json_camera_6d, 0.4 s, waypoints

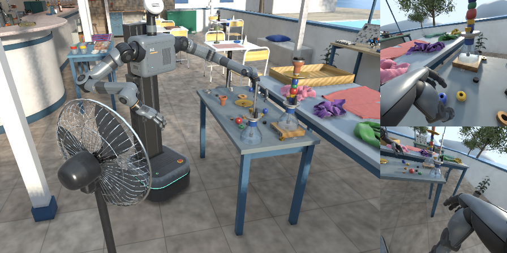R -202 -20 1505, 14 69 72, 93 15 -33, 96, tips 17 -17 120, 30 110 121, 6 111 122, -18 111 119. L 498 -190 1895, -18 98 2, -91 -18 38, 32, tips 17 -13 123, 27 -80 125, 6 -44 75, -13 -40 66. Base. Camera 1492, -1 -89 -45
{"right": {"position": [-0.202, -0.020, 1.505], "rotation": [0.333, -0.712, 0.618, 0.933, 0.154, -0.325], "gripper": 0.096, "thumb": [0.017, -0.017, 0.120], "index": [0.030, 0.110, 0.121], "middle": [0.006, 0.111, 0.122], "ring": [-0.018, 0.111, 0.119]}, "left": {"position": [0.498, -0.190, 1.895], "rotation": [-0.381, -0.049, -0.923, -0.907, -0.175, 0.384], "gripper": 0.032, "thumb": [0.017, -0.013, 0.123], "index": [0.027, -0.080, 0.125], "middle": [0.006, -0.044, 0.075], "ring": [-0.013, -0.040, 0.066]}, "base": [0.000, 0.000, 0.000]}

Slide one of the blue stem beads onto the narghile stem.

{"right": {"position": [-0.202, -0.020, 1.505], "rotation": [0.333, -0.712, 0.618, 0.933, 0.154, -0.325], "gripper": 0.096, "thumb": [0.017, -0.017, 0.120], "index": [0.030, 0.110, 0.121], "middle": [0.006, 0.111, 0.122], "ring": [-0.019, 0.111, 0.119]}, "left": {"position": [0.548, -0.170, 1.911], "rotation": [-0.245, -0.059, -0.968, -0.961, -0.113, 0.251], "gripper": 0.037, "thumb": [0.017, -0.010, 0.123], "index": [0.027, -0.083, 0.125], "middle": [0.006, -0.044, 0.075], "ring": [-0.013, -0.040, 0.066]}, "base": [0.000, 0.000, 0.000]}
